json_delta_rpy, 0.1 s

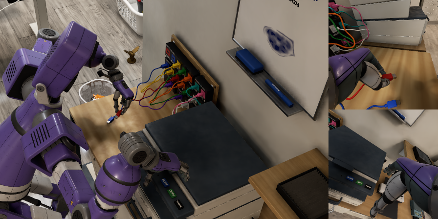R 340 -481 459, 0 0 -100, 100 0 0, 96, tips 15 -12 123, 21 106 124, 4 106 125, -13 107 122. L 419 182 86, -34 -28 -90, -64 77 1, 4, tips 16 -33 124, 16 -59 125, 6 -45 63, -10 -43 56. Base. Camera -61 -1308 1675, 30 64 -71, 92 -38 4

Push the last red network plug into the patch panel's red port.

{"left": {"position": {"x": 5.2, "y": 4.9, "z": 10.4}, "rotation": {"roll": 2.1, "pitch": -1.8, "yaw": 5.5}, "grip": 0.00, "thumb": {"thumb_x": 0.1, "thumb_y": -3.1, "thumb_z": -1.0}, "index": {"index_x": 0.0, "index_y": 2.9, "index_z": -1.0}}}
